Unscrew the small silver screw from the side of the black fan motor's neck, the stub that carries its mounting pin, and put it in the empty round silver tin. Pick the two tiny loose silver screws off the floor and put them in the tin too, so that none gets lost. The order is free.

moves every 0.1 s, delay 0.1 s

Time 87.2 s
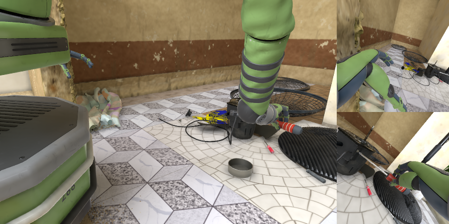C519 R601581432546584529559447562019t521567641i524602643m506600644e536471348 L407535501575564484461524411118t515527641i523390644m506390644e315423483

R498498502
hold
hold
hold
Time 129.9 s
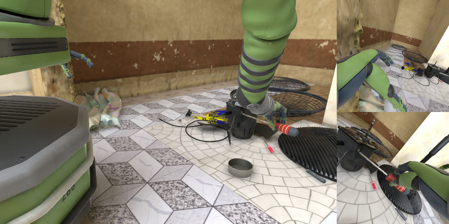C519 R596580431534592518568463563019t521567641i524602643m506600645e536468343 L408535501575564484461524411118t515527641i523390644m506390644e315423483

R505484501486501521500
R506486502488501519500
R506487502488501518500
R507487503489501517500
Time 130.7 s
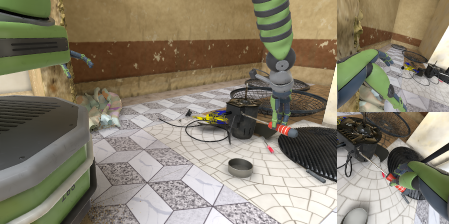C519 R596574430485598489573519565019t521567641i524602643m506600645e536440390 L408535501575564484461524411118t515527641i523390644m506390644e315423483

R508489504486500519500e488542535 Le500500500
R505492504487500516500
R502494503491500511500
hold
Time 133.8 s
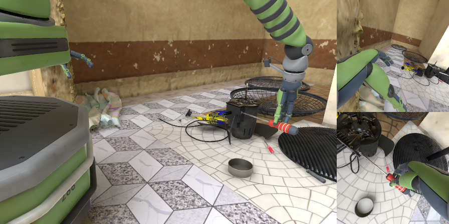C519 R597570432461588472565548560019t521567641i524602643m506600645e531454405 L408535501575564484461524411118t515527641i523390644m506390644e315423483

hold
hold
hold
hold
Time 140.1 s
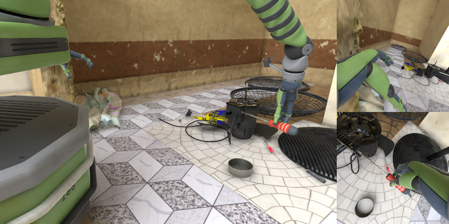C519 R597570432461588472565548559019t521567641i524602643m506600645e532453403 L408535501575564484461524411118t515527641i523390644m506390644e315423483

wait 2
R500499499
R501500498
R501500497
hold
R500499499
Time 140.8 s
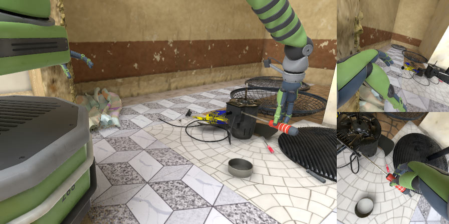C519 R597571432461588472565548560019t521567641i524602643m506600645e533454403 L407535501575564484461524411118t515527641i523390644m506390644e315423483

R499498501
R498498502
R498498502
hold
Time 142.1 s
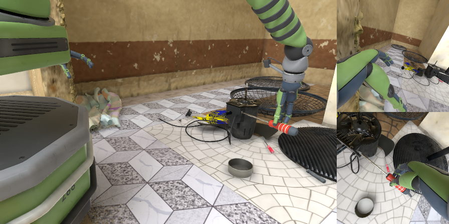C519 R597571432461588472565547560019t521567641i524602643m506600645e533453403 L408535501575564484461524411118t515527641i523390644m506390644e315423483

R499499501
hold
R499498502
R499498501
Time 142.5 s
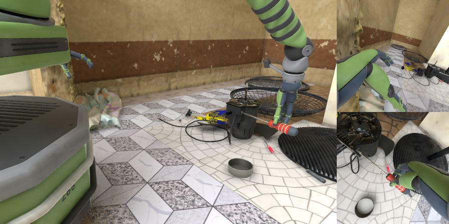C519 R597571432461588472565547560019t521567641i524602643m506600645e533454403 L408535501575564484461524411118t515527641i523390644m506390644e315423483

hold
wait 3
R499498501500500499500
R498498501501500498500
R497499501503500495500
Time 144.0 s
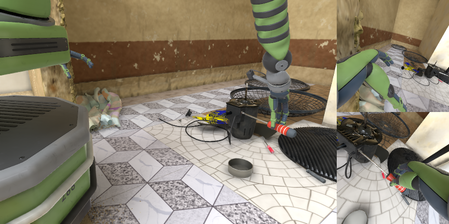C519 R595575431490599490574514566019t521567641i523603643m506600645e538440383 L408535501575564484461524411118t515527641i523390644m506390644e315423483

R496510499522500467500e500568407
R498511500525500464500e490586412
R500513500527500461500e482593434
R501515501528500458500e476597460
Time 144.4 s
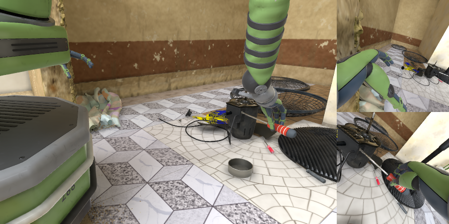C519 R595579431520598507573481565019t521568641i523603643m506600645e539456356 L407535501575564484461524411118t515527641i523390644m506390644e315423483

R502518502529500456500
R502520502529499456500
R501518503527499460500
R501517503523499464500
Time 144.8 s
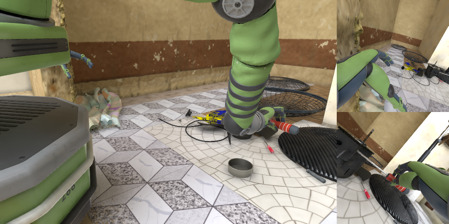C519 R599583433562570534551430550019t521567641i524602643m507601645e532485347 L407535501575564484461524411118t515527641i523390644m506390644e315423483

R500514504518499472500
R499510503513499479500
R498505503509499486500
R498502502
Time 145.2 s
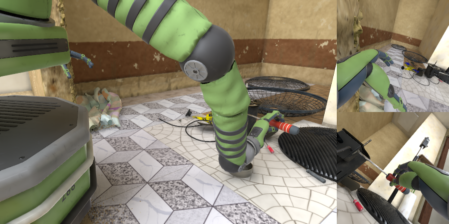C519 R601586434579540546526410535019t521567641i524602643m506600645e520509358 L408535501575564484461524411118t515527641i523390644m506390644e315423483

R498499501499500500500
R497496500494500509500
R496494498491500512500
R496494497493499511500
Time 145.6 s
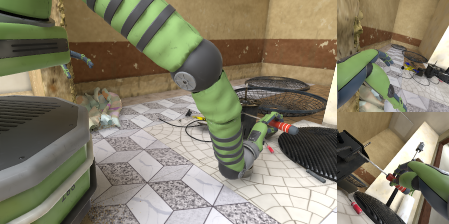C519 R601586435581534547520407531019t521567641i523602643m506600645e518512361 L408535501575564484461524411118t515527641i523390644m506390644e315423483

R498496496
R500498496498499503500
R502498496498500502500
R502497496498500503500
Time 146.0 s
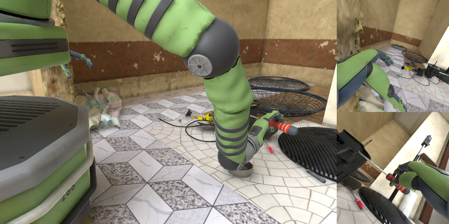C519 R600586434578544545529411536019t521567641i523602643m506600645e523504355 L407535501575564484461524411118t515527641i523390644m506390644e315423483

R501493496493500510500
R498489496488500519500e520455473
R497483496481500529500e529430470
R495479497476500537500
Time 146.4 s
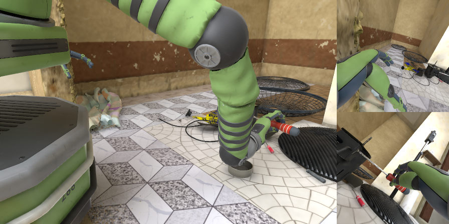C519 R600585432574553542536416541019t521567641i523602643m506600645e526498351 L408535501575564484461524411118t515527641i523390644m506390644e315423483

R495477498473499543500
R495476500472498545500
R496476501472498545500
R498476502474499542500
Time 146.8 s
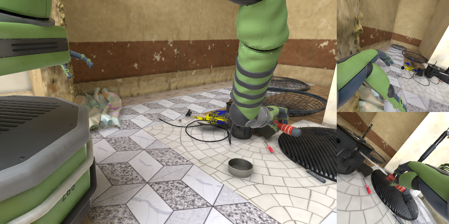C519 R599582430545586523564451559019t521567641i523602643m506600645e536471347 L408535501575564484461524411118t515527641i523390644m506390644e315423483

R501477503477500537500
R505478504480501533500
R509479506482501530500
R512479507482501529500e483487595
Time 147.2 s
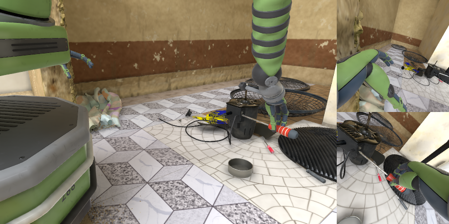C519 R595579429508600502574493567019t521567641i524602643m506600645e540445370 L408535501575564484461524411118t515527641i523390644m506390644e315423483

R514480508481501528500e481512583
R513482508482501525500e484531562
R510486507484501521500
R505490506488500514500
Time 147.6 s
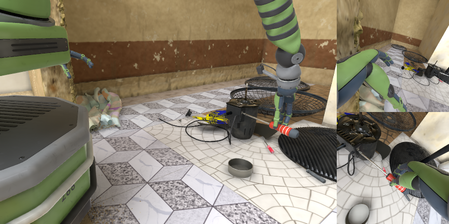C519 R597573430473595482570532564019t521567641i524603643m506600645e535444395 L408535501575564484461524411118t515527641i523390644m506390644e315423483

R502494504493500508500
hold
R499498502
hold
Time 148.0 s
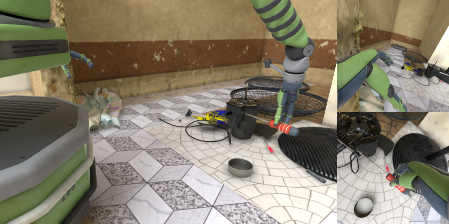C519 R597571431461588473565547560019t521567641i524603643m506600645e533453401 L407535501575564484461524411118t515527641i523390644m506390644e315423483

R498499502
R498499502
hold
R498498502
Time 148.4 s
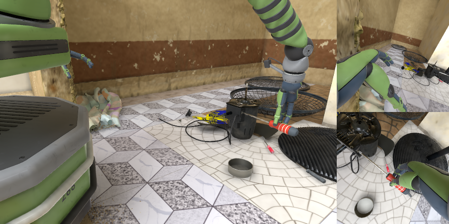C519 R597571431461588472565547559019t521567641i524602643m506600645e533454401 L408535501575564484461524411118t515527641i523390644m506390644e315423483

hold
hold
hold
hold
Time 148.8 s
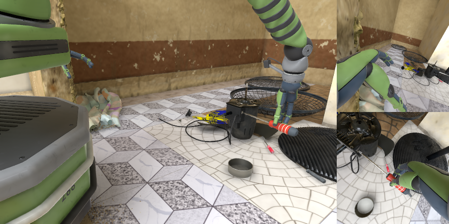C519 R597571432461588472565547559019t520567641i523602643m506600645e533453402 L408535501575564484461524411118t515527641i523390644m506390644e315423483

R500498499
R501499498
R501499497
R501499498
R500498499
R499498501
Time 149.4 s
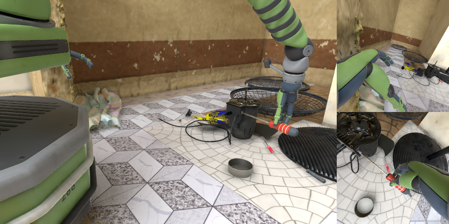C519 R597571431461588472565547560019t521567641i524603643m506600645e533453401 L407535501575564484461524411118t515527641i523390644m506390644e315423483

R499498502
R499498502
R499498502
hold
R499498501
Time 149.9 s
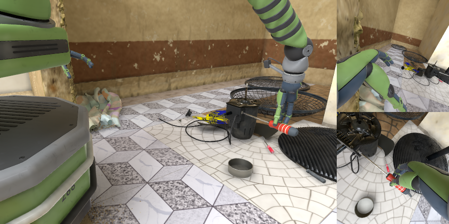C519 R597571431461588472565547559019t521567641i523602643m506600645e533453401 L408535501575564484461524411118t515527641i523390644m506390644e315423483

hold
hold
R500498499
R501498498
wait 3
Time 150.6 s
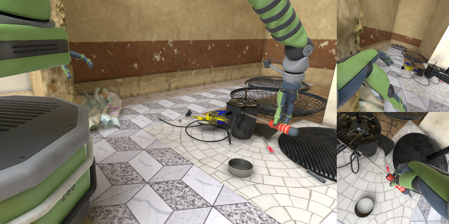C519 R597571431461588473565547560019t521567641i524603643m506600645e533453401 L407535501575564484461524411118t515527641i523390644m506390644e315423483

R499498501
hold
R498498502
hold
hold
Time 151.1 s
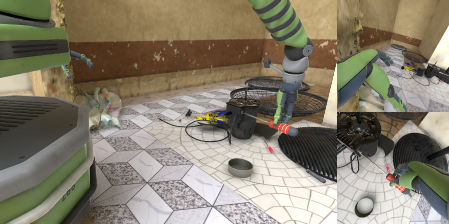C519 R597571431461588473565547560019t521567641i523602643m506600645e533453401 L408535501575564484461524411118t515527641i523390644m506390644e315423483

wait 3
R501498499
R502498498
hold
hold
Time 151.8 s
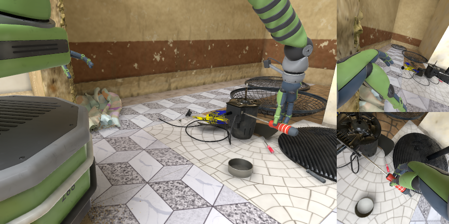C519 R597571431461588473565547559019t521567641i524602643m506600645e533453401 L408535501575564484461524411118t515527641i523390644m506390644e315423483

R500499500
R499499501
R498498502
R498498502
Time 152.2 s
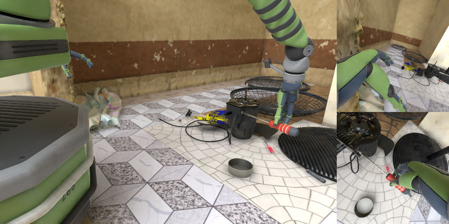C519 R597571431461588473565547560019t521567641i524603643m506600645e533454401 L407535501575564484461524411118t515527641i523390644m506390644e315423483

hold
hold
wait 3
R499498501500500499500
R498499501501500498500
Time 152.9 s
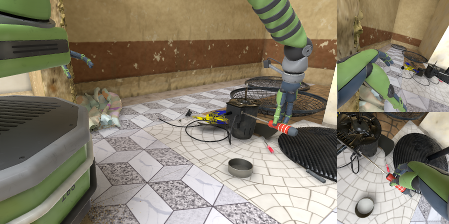C519 R597571432461588473565547560019t521567641i524603643m506600645e533453401 L408535501575564484461524411118t515527641i523390644m506390644e315423483

R497500500503500495500
R496501499506500492500
R495502497509500486500
R493504496512500481500
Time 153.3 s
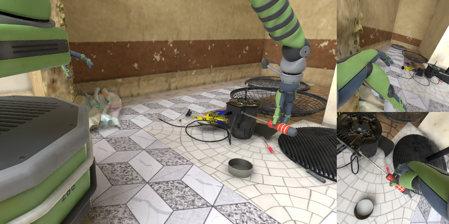C519 R596572432464590474566544561019t521567641i524602643m506600645e533450401 L408535501575564484461524411118t515527641i523390644m506390644e315423483

R491507495515500476500
R490509494517500472500
R490510495519500469500e518506411
R492509496520500467500e515529403
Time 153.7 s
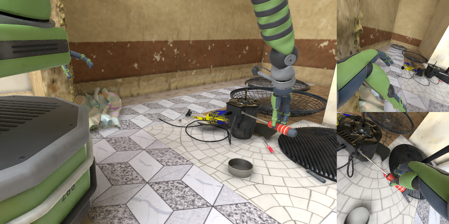C519 R596574431481597485573524565019t521567641i524603643m506600645e536440390 L408535501575564484461524411118t515527641i523390644m506390644e315423483

R495509498522500466500e508549406 Le501501501
R497509499523500466500
R499510500524500466500
R499511501524500466500
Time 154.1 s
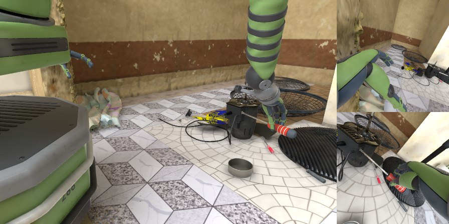C519 R595579431515599504574486566019t521568640i523603643m506600645e540451363 L407535501575564484461524411118t515527641i523390644m506390644e315423483

R500513501523499466500
R500514502523499466500
R501515502522499466500
R501516502522500466500
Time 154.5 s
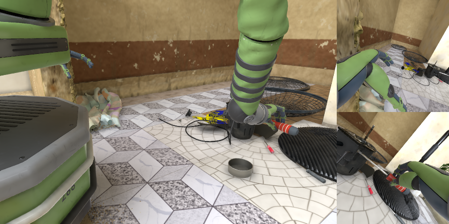C519 R597582432551581528560443556019t521567640i524603643m506600645e535474349 L408535501575564484461524411118t515527641i523390644m506390644e315423483

R502515503521500468500
R502514503519500470500
R503511504517499474500
R502509503514499478500
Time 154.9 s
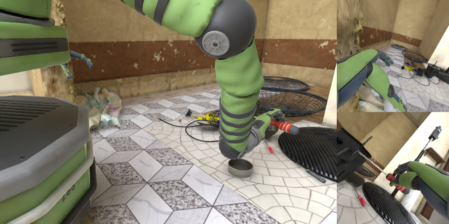C519 R600585434572555541538418543019t521567641i524602643m506600645e526498353 L408535501575564484461524411118t515527641i523390644m506390644e315423483

R501505502509500485500
R499502501504500492500
R498497500498500503500
R497494499493500511500
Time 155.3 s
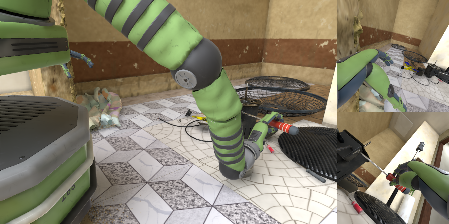C519 R601586435582531548518406530019t521567640i523603643m506600645e517513363 L408535501575564484461524411118t515527641i523390644m506390644e315423483

R497493497492500512500e522468470
R497494496494500509500
R499497495
R501497495
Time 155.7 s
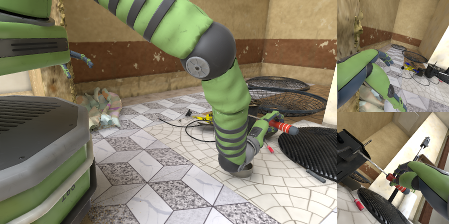C519 R600586434578542546527411536019t521567641i523603643m506600645e522505357 L407535501575564484461524411118t515527641i523390644m506390644e315423483

R503497495498500502500
R501496497497500505500
R499492497491500514500
R497487496485500523500
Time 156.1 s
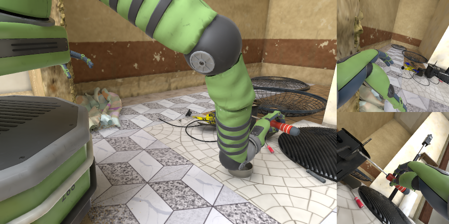C519 R601586433577546545530413538019t521567641i523603643m506600645e524503354 L408535501575564484461524411118t515527641i523390644m506390644e315423483

R497480495478500534500
R495477497474499541500
R494476498471499546500
R494476500471499547500
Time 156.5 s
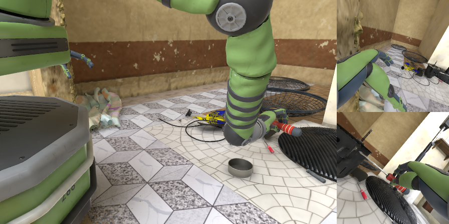C519 R600583431560573533554433552019t521567641i523603643m506600645e533482347 L408535501575564484461524411118t515527641i523390644m506390644e315423483

R496476501472499545500
R500476503475500541500
R504477504478500536500
R508478506480501533500
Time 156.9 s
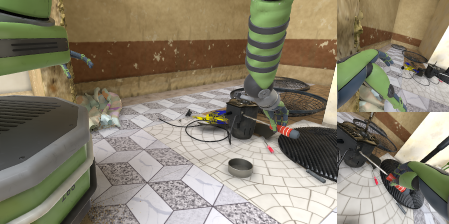C519 R596580429517598506573483566019t521567641i523603643m506600645e540451361 L408535501575564484461524411118t515527641i523390644m506390644e315423483

R511478507481501531500e484480594
R513479508481501530500
R513481508482501526500
R510486507483500523500
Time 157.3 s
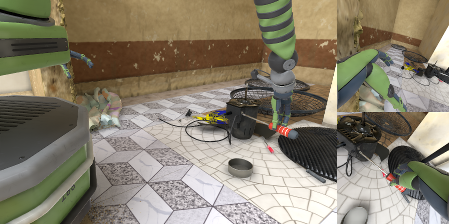C519 R596576429485598489573518566019t521567640i523603643m506600645e537442388 L408535501575564484461524411118t515527641i523390644m506390644e315423483

R506490506487500516500
hold
R500496502
R499497501
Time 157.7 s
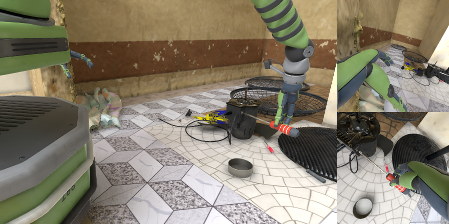C519 R598571431462588473565546560019t521568640i524603643m506600645e534453399 L408535501575564484461524411118t515527641i523390644m506390644e315423483

hold
R499498502
R499498502
R498498503
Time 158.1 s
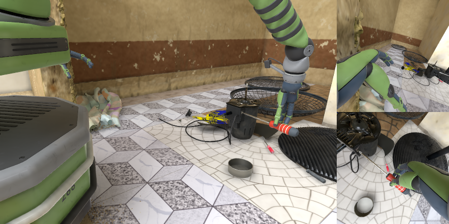C519 R597571431461588472565548559019t521568640i524603643m506600645e534454400 L407535501575564484461524411118t515527641i523390644m506390644e315423483

hold
hold
hold
hold
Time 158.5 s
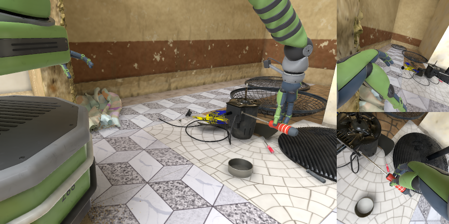C519 R597571431461588472565548559019t521567640i523603643m506600645e533454401 L408535501575564484461524411118t515527641i523390644m506390644e315423483

hold
R500498499
R501498498
R501498497
hold
R500499499
R499498501
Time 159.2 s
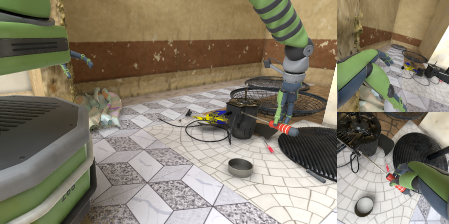C519 R597571431461588472565548560019t521568640i524603643m506600645e534454400 L407535501575564484461524411118t515527641i523390644m506390644e315423483

R498498502
R498498502
hold
hold
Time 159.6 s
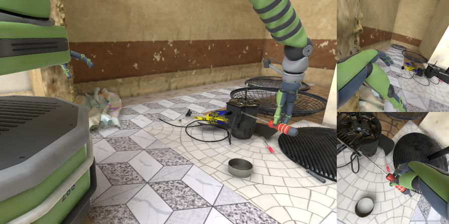C519 R597571431461588472565548559019t521568640i524603643m506600645e533453400 L408535501575564484461524411118t515527641i523390644m506390644e315423483

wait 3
R499498501501500499500
R498499501502500498500
R497500501503500495500
R496501499505500492500
